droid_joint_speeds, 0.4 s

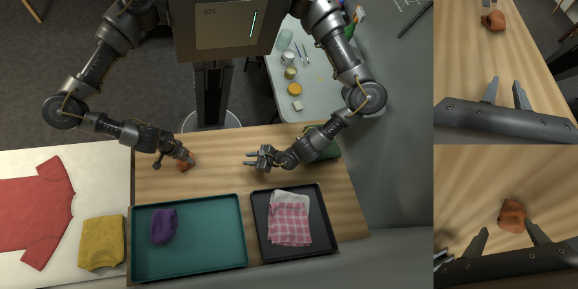R joints 67 46 -102 116 -53 -22 1, 399 -214 885, 6 28 -96, -50 -82 -27, 77. L joints 77 23 -123 86 -25 26 -141, 440 67 883, -33 -61 -72, -88 47 0, 30. Torso joints 864. Base. Camera 734 -165 1831, -37 11 -92, 16 99 5

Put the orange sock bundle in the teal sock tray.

[0.08, -0.30, -0.07, 0.04, -0.43, -0.25, 1.05, 0.23, 0.00, 0.00, 0.00, 0.00, 0.00, 0.00, 0.00, 0.72, 0.000, 0.000, 0.000, 0.000]
